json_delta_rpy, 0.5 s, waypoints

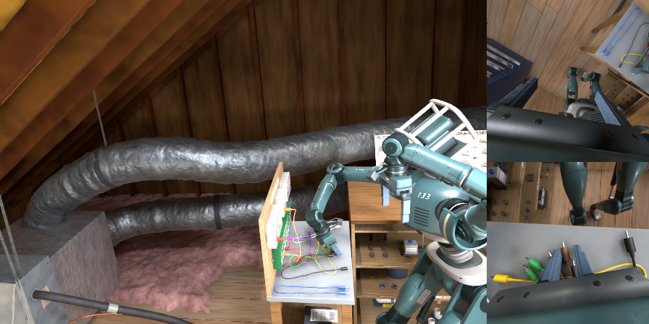R 349 -231 24, -47 4 -88, 6 100 1, 25. L 331 250 448, 0 0 -100, 0 -100 0, 110. Base. Camera 886 1316 1038, -10 -94 -32, -98 14 -11

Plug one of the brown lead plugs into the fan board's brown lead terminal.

{"right": {"position": {"x": 0.1, "y": -0.1, "z": -9.9}}, "base": {"forward": 0.2, "left": -0.1, "turn_left": 0.0}}
